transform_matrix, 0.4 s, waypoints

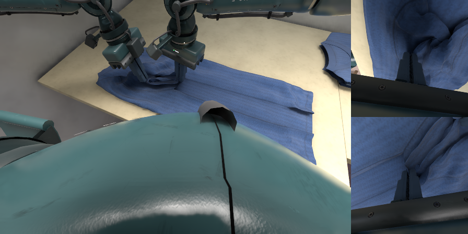R 414 65 819, 1 0 -100, 40 92 0, 2. L 385 180 822, -7 -31 -95, 98 -18 -1, 3. Base. Head 12 62. Camera 92 13 1156, 46 10 -88, 21 -98 0
right matrix: -0.916 0.402 0.005 0.414 0.402 0.916 -0.004 0.065 -0.007 -0.002 -1.000 0.819; gripper: 0.002
left matrix: 0.164 0.984 -0.066 0.385 0.934 -0.176 -0.310 0.180 -0.316 -0.011 -0.949 0.822; gripper: 0.003
base: 0.000 0.000 0.000
head: 0.208 1.082

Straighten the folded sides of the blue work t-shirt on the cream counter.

right matrix: -0.915 0.403 0.005 0.417 0.403 0.915 -0.005 0.062 -0.006 -0.002 -1.000 0.836; gripper: 0.000
left matrix: 0.163 0.984 -0.067 0.392 0.937 -0.176 -0.302 0.184 -0.309 -0.013 -0.951 0.845; gripper: 0.005
head: 0.208 1.080
